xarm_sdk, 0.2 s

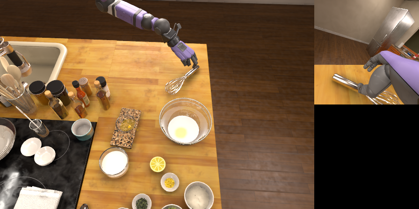R 145 301 103, 0 27 -96, 64 74 21, 44, tips 15 18 122, 24 77 123, 6 77 123, -9 31 78, -19 32 70. Camera 949 177 933, -55 -3 -84, -5 100 -1
arm.set_servo_cartesian([144.8, 300.9, 103.0, 167.7, -9.9, 141.4])
arm.set_gripper_position(404)
arm.move_thumb(15.4, 17.7, 122.1)
arm.move_index(23.5, 76.8, 123.2)
arm.move_middle(6.3, 77.2, 122.7)
arm.move_ring(-8.8, 31.2, 77.7)
arm.move_little(-18.5, 31.9, 70.4)

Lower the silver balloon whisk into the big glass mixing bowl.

arm.set_servo_cartesian([137.1, 303.9, 93.4, 168.3, -9.5, 143.4])
arm.move_thumb(15.3, 18.3, 122.0)
arm.move_index(23.5, 76.9, 123.2)
arm.move_middle(6.3, 77.4, 122.7)
arm.move_ring(-8.9, 31.2, 77.1)
arm.move_little(-17.9, 32.2, 70.1)
